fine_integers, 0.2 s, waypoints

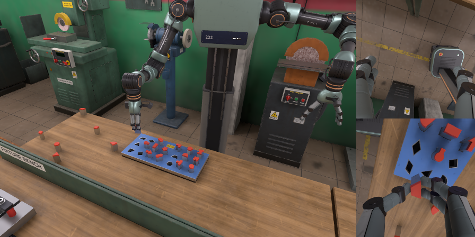R 476 -364 109, 1 2 -100, 98 18 2, 11, tips 0 -14 145, 12 14 146, -12 14 146. L 369 466 190, 0 0 -100, 0 -100 0, 126, tips 0 75 145, 12 -74 147, -12 -74 147. Base. Camera 1337 8 730, -83 -16 -53, -20 98 0
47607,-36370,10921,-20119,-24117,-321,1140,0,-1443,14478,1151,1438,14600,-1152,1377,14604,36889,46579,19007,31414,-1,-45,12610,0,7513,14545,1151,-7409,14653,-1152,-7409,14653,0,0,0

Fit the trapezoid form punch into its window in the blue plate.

50161,-30164,10905,-21554,-22868,-379,0,0,-417,14056,1151,788,14373,-1151,633,14306,36889,46604,18983,31411,-1,-50,12610,0,7516,14544,1152,-7410,14652,-1152,-7410,14652,1,-4,0
